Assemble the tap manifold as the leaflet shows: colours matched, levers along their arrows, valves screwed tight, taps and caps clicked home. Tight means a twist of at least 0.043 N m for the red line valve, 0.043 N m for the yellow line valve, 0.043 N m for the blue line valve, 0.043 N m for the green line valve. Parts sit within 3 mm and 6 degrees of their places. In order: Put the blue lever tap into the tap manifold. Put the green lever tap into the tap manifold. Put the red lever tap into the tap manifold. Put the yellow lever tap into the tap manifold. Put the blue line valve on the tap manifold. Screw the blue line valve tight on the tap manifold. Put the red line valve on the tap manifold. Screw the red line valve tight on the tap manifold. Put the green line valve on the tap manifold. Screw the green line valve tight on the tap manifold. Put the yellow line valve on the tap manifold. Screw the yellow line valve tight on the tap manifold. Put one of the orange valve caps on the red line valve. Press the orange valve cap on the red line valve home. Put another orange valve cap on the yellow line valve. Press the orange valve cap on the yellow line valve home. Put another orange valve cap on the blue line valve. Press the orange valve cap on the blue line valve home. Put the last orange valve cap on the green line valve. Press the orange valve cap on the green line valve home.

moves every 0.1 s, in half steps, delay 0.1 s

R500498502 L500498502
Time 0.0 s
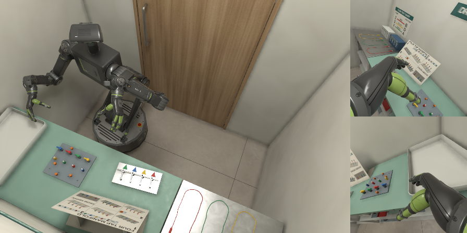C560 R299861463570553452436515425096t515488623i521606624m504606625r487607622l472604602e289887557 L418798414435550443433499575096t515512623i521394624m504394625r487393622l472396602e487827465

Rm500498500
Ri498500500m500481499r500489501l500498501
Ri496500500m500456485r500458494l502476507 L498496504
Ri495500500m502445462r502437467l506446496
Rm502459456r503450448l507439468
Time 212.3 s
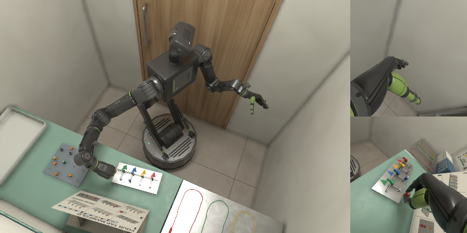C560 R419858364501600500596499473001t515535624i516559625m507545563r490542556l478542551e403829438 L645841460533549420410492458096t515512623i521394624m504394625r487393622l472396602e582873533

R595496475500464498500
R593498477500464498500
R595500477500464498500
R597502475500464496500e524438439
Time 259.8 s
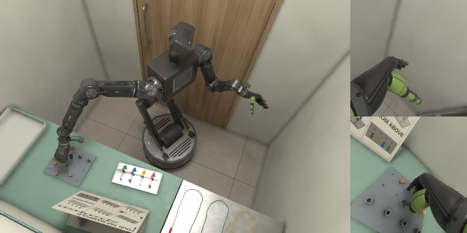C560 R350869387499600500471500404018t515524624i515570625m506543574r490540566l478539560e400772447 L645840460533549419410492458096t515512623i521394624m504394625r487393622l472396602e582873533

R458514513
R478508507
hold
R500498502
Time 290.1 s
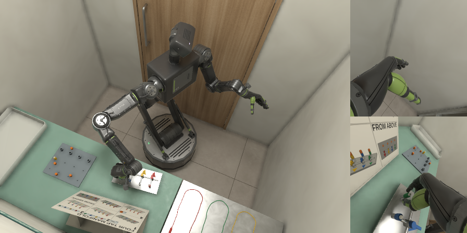C560 R429873362499600501401499514013t515528625i516566626m507545565r490542558l478540552e411796415 L645841460533549420410491458096t515512623i521394624m504394625r487393622l472396602e582873533

R500498504500402500500r500501504l500500502e470446551
R500498502500400500500m500501504r500500504
R502498502500400500500m500500502l501500502
R500498502500400500500m499500502r500500502
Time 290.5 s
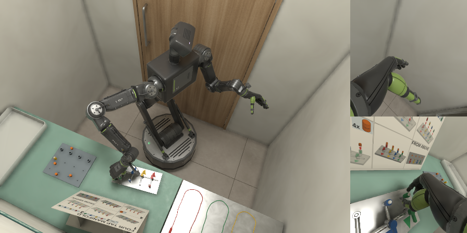C560 R428873362499600501418499443014t515526625i515567626m507544571r490541563l478540556e405785425 L645841460533549420410492458096t515512623i521394624m504394625r487393622l472396602e582873533

R500496502500400498500r500500502l500500502
R500496502500400498500m500500502r500499501l500500502
R500496502500400498500r500499501
R500498500500400498500m500500501
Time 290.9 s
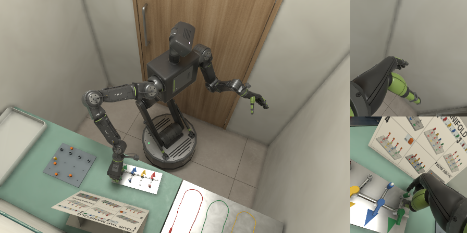C560 R429872362499600501479500402014t515526625i515567626m506543573r490541565l478539558e404773435 L645841460533549419410492458096t515512623i521394624m504394625r487393622l472396602e582873533

R500496498498402498500
R500496496498402498500e544478447
R500496498500400500500
R500498502500400500500
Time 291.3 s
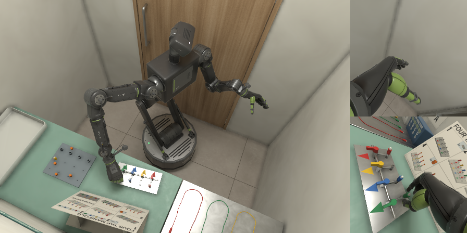C560 R429872362499600499551500414014t515526625i515567626m506543574r490540566l478539559e411765428 L645841460533549420410492458096t515512623i521394624m504394625r487393622l472396602e582873533

R500498502500406498500
R500498502502416498500
R500498504502446500500
R502498504500476500500
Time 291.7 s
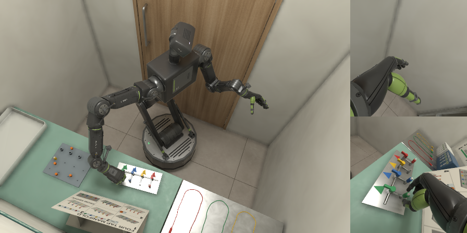C560 R428872362499600499592500461014t515526625i515567626m506543574r490540566l478539559e415771419 L645841460533549420410492458096t515512623i521394624m504394625r487393622l472396602e582873533

R502496502500492500500
R502496502
hold
hold
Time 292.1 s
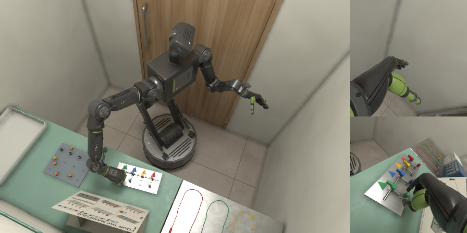C560 R429872362499600500598501479014t515526625i515567626m506543574r490540566l478539559e415773418 L645841460533549420410491458096t515512623i521394624m504394625r487393622l472396602e582873533

Rt500506500i500494500
hold
R502496504t500506500i501493500
Rt500505500i501493500
Rt500505500i501494500
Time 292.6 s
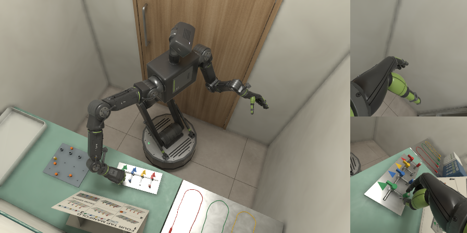C560 R429872362499600500598501478006t515532625i515561626m506543574r490540566l478539559e415773418 L645841460533549420410492458096t515512623i521394624m504394625r487393622l472396602e582873533

Rt500500499i500495500
Rt501508497i501492497m500500499
Rt501515495i502486494m500500497r500500497l501500498
R500498502500506500500t502520493i503483492
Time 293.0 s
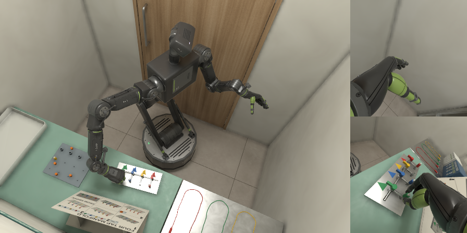C560 R429872362499600500598501478004t515532625i516558627m506543574r490540566l478539559e415773418 L645841460533549420410492458096t515512623i521394624m504394625r487393622l472396602e582873533

R500496502500542500500m500500497r500500497l501501497
R500496502498582500500m500500497r500500497
R500496502498602500500t502518494m500500497l500500498
R500496502500604500500m500500497r500500497l500500498
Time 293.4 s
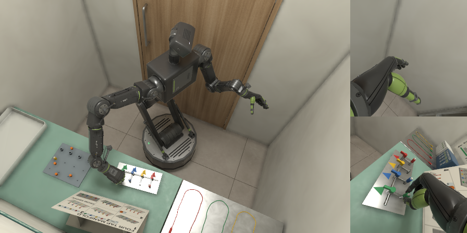C560 R429872362499600500591501458002t515534624i516557625m506544571r490540563l479540556e414768421 L645841460533549420410492458096t515512623i521394624m504394625r487393622l472396602e582873533

R500496500500604500500
R498496502500600502500m500500497r500501497l500501498
R500498504500600502500e450542550
R500498504500600500500m500500497r500501498l500501498
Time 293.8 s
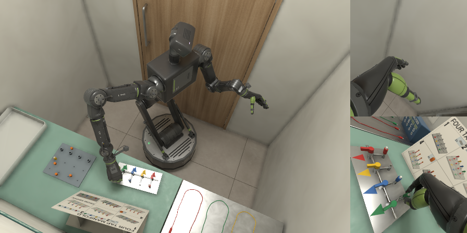C560 R428872362499600501527501404002t515534624i516557625m506544567r490540559l479540554e409766432 L645841460533549420410491458096t515512623i521394624m504394625r487393622l472396602e582873533

R500498502500600502500
R500498502500602502500i503482493m500501497r499501498l500501498
R500496502500604502500
R500496502502604502500
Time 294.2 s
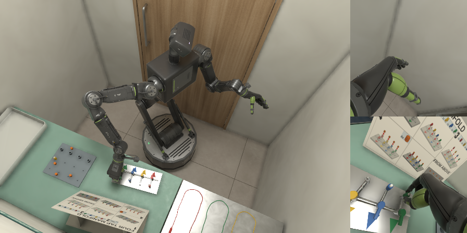C560 R428873363500600501453501412001t515535624i516558625m506544564r490542557l478542552e403777433 L645841460533549420410492458096t515512623i521394624m504394625r487393622l472396602e582874533

R500498502502602502500
R500496502500594502500
R500496504500566502500
R500496506502532502500t506516494r500501500
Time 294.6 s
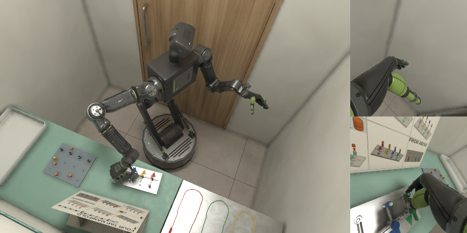C560 R429873362501600502406501467001t512535624i516558625m506545563r490542556l478542551e407789421 L645841460533549420410492458096t515512623i521394624m504394625r487393622l472396602e582874533

R500496506502510502500
R500496506500504500500t508517495
hold
hold
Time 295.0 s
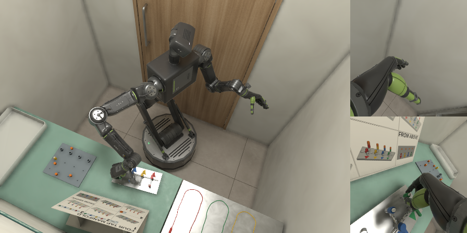C560 R429873362500600502402501482001t512535624i516558625m506545563r490543556l478542551e408792419 L645841460533549420410492458096t515512623i521394624m504394625r487393622l472396602e582874533

hold
R500498504502520500500
R500498504502538500500
R502496504500530502500
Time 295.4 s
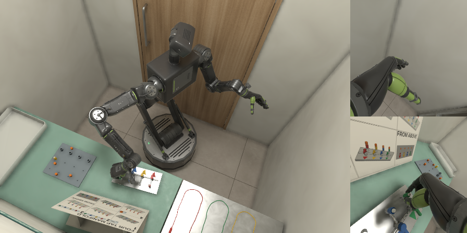C560 R429873362501600502401501488001t512535624i516558625m506545563r490543556l478542551e409793418 L645841460533549420410492458096t515512623i521394624m504394625r487393622l472396602e582874533

R502496504500514502500t509517494
R500498504500506500500
hold
hold
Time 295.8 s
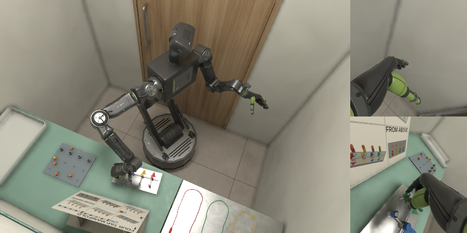C560 R429873363500600502400500504001t512535624i516557625m506545563r490543556l478542551e410795416 L645841460533549420410492458096t515512623i521394624m504394625r487393622l472396602e582874533

hold
R502496500t507513496i502487496
Rt502504499i500496499
R500494502t500499500i500501500
R500488502t500497500i499503500
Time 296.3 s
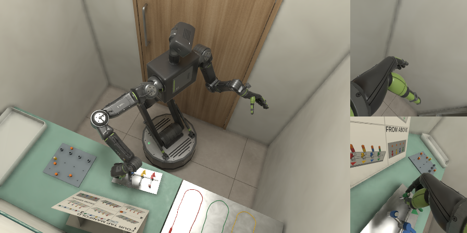C560 R429873363500600502400500504003t512534624i516558626m506545563r490543556l478542551e411795416 L645841460533549420410492458096t515512623i521394624m504394625r487393622l472396602e582874533

R500472502t501495500i500504500
R496454504t502489500i500511499m500499505r500500503l500498504
R470450513500494500500t502491500m500499504r500499504l500499503
R437456524500488500500t501495500i499506500m500499507r500498507l501498506
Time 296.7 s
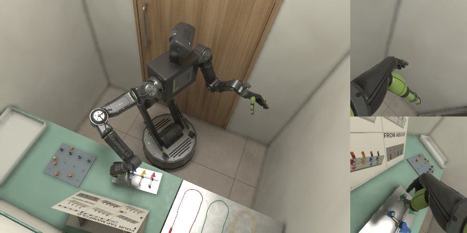C560 R428866363500600502400500503014t514526624i516566625m506544565r490542558l478541553e410794417 L645841460533549420410491458096t515512623i521394624m504394625r487393622l472396602e582874533

R415468531500484500500t501499500m500500506r500499504l501500503
R407480535500484500500m500500506r500501503l500500503e472442569
R405490535500484500500m500499503r500500502l500500502e476452569
R405494533498484500500m500500502r500500502
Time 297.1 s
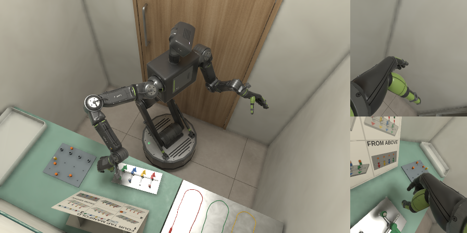C560 R409861369500600502400500492019t515523624i515570626m506543573r490542563l478540557e403781430 L645840460533549419410492458096t515512623i521394624m504394625r487393622l472396602e582873533

R405496535498484500500
R405498535500482502500r500499501l501500501
R405500533500482502500r500499501
R405502533498484500500l500499501
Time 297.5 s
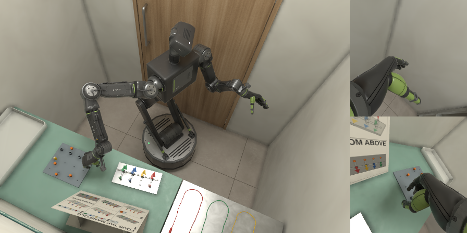C560 R388861376500600502402500479018t515523624i515570626m507543574r490541565l479540559e400773444 L645841460533549419410491458096t515512623i521394624m504394625r487393622l472396602e582873533

R405502533498484500500r500500501l500499501
R405504533500484502500
R407506533500484502500
R405508535498484500500e491512532
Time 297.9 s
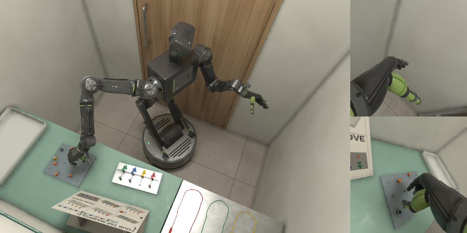C560 R367862383500600501406500467018t515523624i515570626m507543574r490540566l479539560e399770453 L645841460533549419410492458096t515512623i521394624m504394625r487393622l472396602e582873533

R405510533498484500500e489520528
R407512533500484502500e487526520
R407512533500484502500
R409516531500484500500
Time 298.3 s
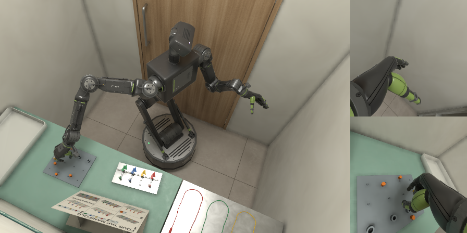C560 R346865390499600501410500456018t515523624i515570626m507543574r490540566l479539560e397774458 L644840460533549419410492458096t515512623i521394624m504394625r487393622l472396602e582873533

R415520527500484500500
R425520526500484502500
R445522520498488502500
R464522515500492502500
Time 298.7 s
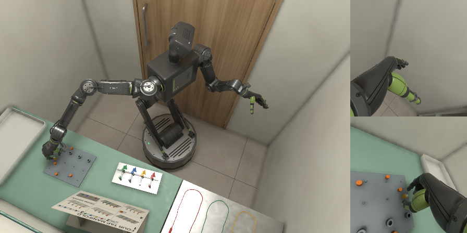C560 R330869395500600500415500447018t515523624i515570626m507543574r490540566l479539560e393786462 L644840460533549419410492458096t515512623i521394624m504394625r487393622l472396602e582873533

R484514505
R498504500500498502500
R502498500
hold
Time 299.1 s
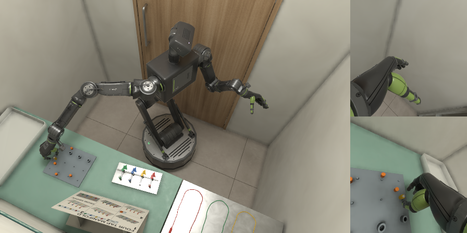C560 R325873397499600500417499444018t515523624i515570626m507543574r490540566l479539560e392794462 L644840460533549419410492458096t515512623i521394624m504394625r487393622l472396602e582873533

hold
hold
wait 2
R506496498
hold
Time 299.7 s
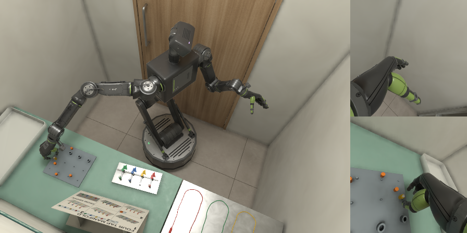C560 R325873397499600500418499443018t515523624i515570626m507543574r490540566l479539560e392794462 L644840460533549419410492458096t515512623i521394624m504394625r487393622l472396602e582873533

R504496498
hold
hold
R504514500t500501500i500498500
R504530498t501506499i501494499r500500499l500500499
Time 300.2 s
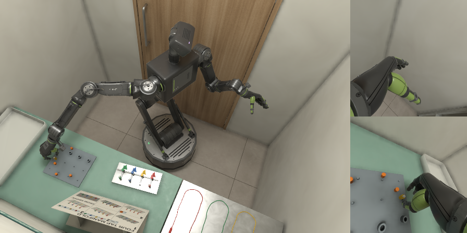C560 R325873396499600500418499443018t515523624i515570626m507543574r490540566l479539560e392793462 L644840460533549419410492458096t515512623i521394624m504394625r487393622l472396602e582873533

R504532498t500504500i500497500r500499500l501500500
R502524500t501506499i501493499r500500499l500500499
R502510500t500499500i500501500r500500501l501500500
R502502500t500499500i500501500
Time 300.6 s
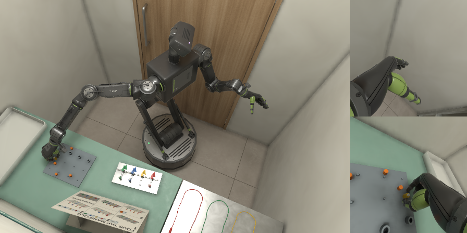C560 R325879396499600500418499443011t515528624i515565625m507543574r490540566l479539559e392798461 L644840460533549419410492458096t515512623i521394624m504394625r487393622l472396602e582873533

hold
R504498502
R504498500
hold
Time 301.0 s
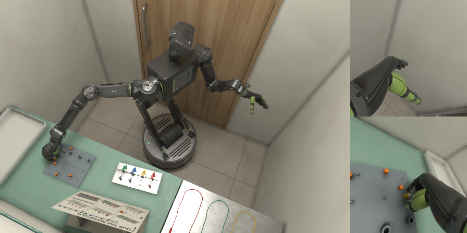C560 R325880396499600500418499443013t515527624i516566625m506544574r490540566l479539559e392798461 L645840460533549419410492458096t515512623i521394624m504394625r487393622l472396602e582873533

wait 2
Rt500504500i500496500
R502498502
Rt500504500i500495500
Rt500503500i500495500
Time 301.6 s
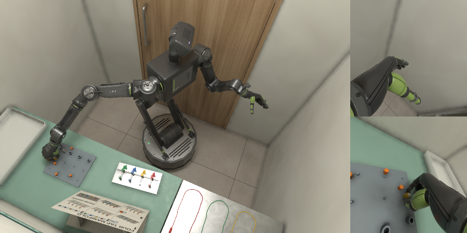C560 R325880396499600500418499443008t515531624i516563625m506543574r490540566l479539559e392798461 L644840460533549419410492458096t515512623i521394624m504394625r487393622l472396602e582873533

Rt499503500i500495500
Rt500503500i501495500
Rt500499500i500499500
Rt501506498i501493497m500500499r500500499l500500499
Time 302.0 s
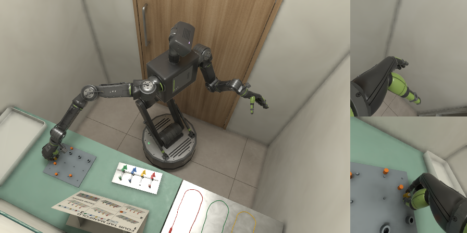C560 R325880396499600500418499443004t515532624i516559626m506543574r490540566l479539559e392798461 L644840460533549419410492458096t515512623i521394624m504394625r487393622l472396602e582873533

Rt501513496i502487495m500500497r500500497l500500498
Rt502517495i503484494l500500497
R504492500t502516495m500500497r500500497
R504486500t502516494m500500497r500500497l501501497
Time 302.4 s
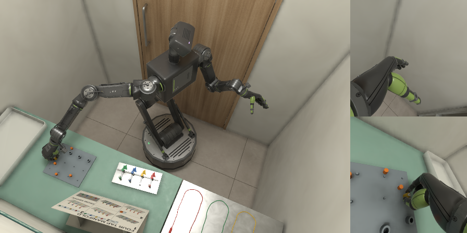C560 R325880396499600500418499443002t515534624i516557625m507544571r490540564l479539557e392798461 L644840460533549419410492458096t515512623i521394624m504394625r487393622l472396602e582873533

R502478500m500500497r500500497
R504474500t502516495m500500497r500500497l501501498
R504478502t502515495i502484494m500500497r500500497l500500498
R502486502
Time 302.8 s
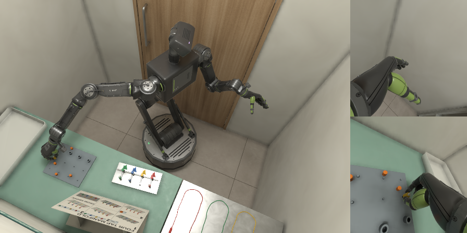C560 R325876396499600500418499443001t515534624i517557625m507544568r490540560l479540554e392796461 L644840460533549419410492458096t515512623i521394624m504394625r487393622l472396602e582873533

R502494500m500500497r500501497l500500498
hold
hold
Rm500501498r499501499l500501499
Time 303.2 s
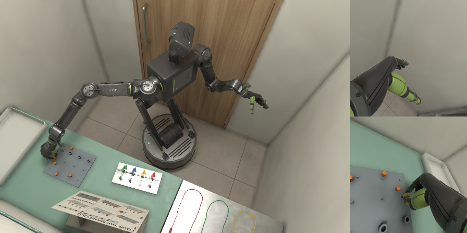C560 R325875396499600500418499443002t515534624i516557625m507544564r490541557l479540552e392795462 L644840460533549419410492458096t515512623i521394624m504394625r487393622l472396602e582873533

R504496500
hold
Rr500502499l500501499
R506486500500496500500
R510466498500492500500
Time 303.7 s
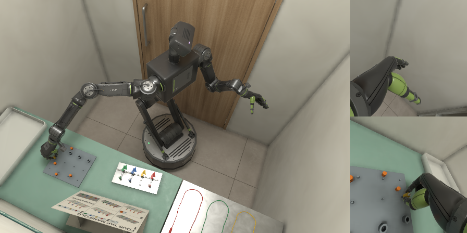C560 R325875396499600500418499443002t515534624i516557625m507545563r490542556l478541551e392795462 L644840460533549419410492458096t515512623i521394624m504394625r487393622l472396602e582873533

R528452493500484500500
R557450484500474500500
R581456477500466502500
R591466473500464502500
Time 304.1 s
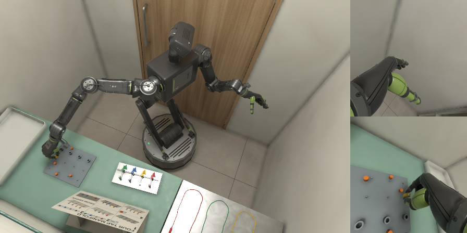C560 R333866394499600500427499431002t515534624i516557625m507545563r490543556l478542550e392789467 L644840460533549419410492458096t515512623i521394624m504394625r487393622l472396602e582873533

R593474471500464500500
R595478469500464498500
R595482469500462498500
R597484471500462500500
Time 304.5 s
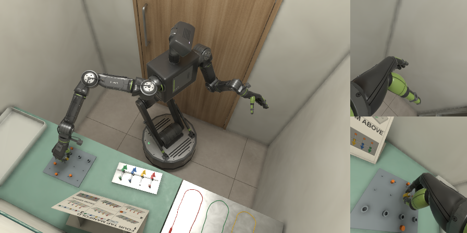C560 R353861388498600500448499415002t515534624i516557625m507545563r490543556l478542550e394783472 L644840460533549419410492458096t515512623i521394624m504394625r487393622l472396602e582873533

R597486471500464500500
R597488471500464500500
R597490471500464498500
R595492471500464498500
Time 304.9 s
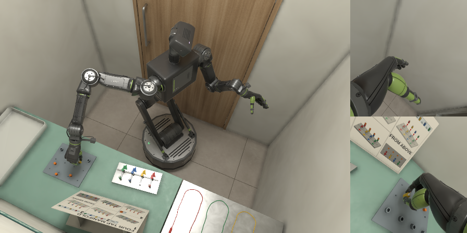C560 R373859381498600500473499404002t515534624i516557625m507545563r490543556l478542550e394781473 L645840460533549419410492458096t515512623i521394624m504394625r487393622l472396602e582873533

R597494471500464498500
R597494471500464500500
R597494469498462500500
R595496471498464500500
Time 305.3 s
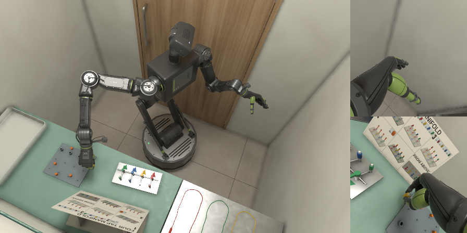C560 R394858375498600499500499400002t515534624i516557625m507545563r490543556l478542550e394782470 L644840460533549419410492458096t515512623i521394624m504394625r487393622l472396602e582873533

R595498471500464498500
R595498473500464498500
R597500471500462500500
R597500471500464500500
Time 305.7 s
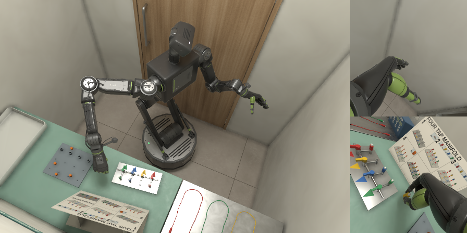C560 R414858368499600499528499404002t515534624i516557625m507545563r490543556l478542550e393785463 L645841460533549419410492458096t515512623i521394624m504394625r487393622l472396602e582873533

R595502471498464498500
R597504471498464498500
R593508473500464500500
R595510473500464500500
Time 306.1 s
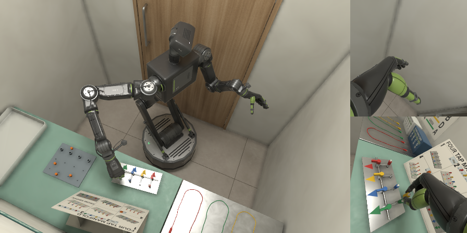C560 R435859362500600498553499415002t515534624i516557625m507545563r490543556l478542550e394789451 L645841460533549419410492458096t515512623i521394624m504394625r487393622l472396602e582873533

R591514473498464498500
R585518475498466498500
R569526480498472500500
R544532487500480500500
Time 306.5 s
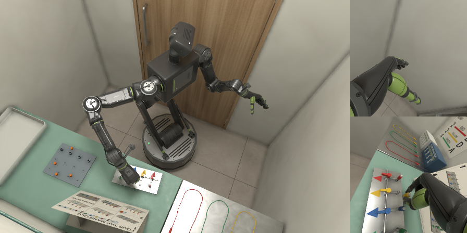C560 R454863356501600498573498431002t515534624i516557625m507545563r490543556l478542550e398794436 L645841460533549420410492458096t515512623i521394624m504394625r487393622l472396602e582873533

R522526497500470500500e513524470
R506512502500446500500e511532470
R502500502498428498500
R500496502498422498500
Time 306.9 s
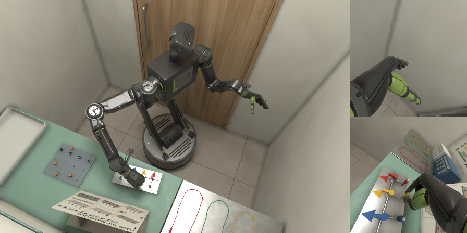C560 R458868354501600499590498457002t515534624i516557625m507545563r490543556l478542550e402799428 L645841460533549420410491458096t515512623i521394624m504394625r487393622l472396602e582874533

R500498504500418500500
R502498502500418500500
R502496502500420500500t503516495
R500496502500424500500
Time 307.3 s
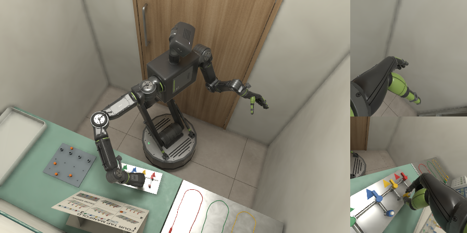C560 R458868354503600500599497516002t515534624i516557625m507545563r490543556l478542550e410801417 L645841460533549420410492458096t515512623i521394624m504394625r487393622l472396602e582873533

R500498504500440500500
R500498504500466500500
R498498504500484502500
hold
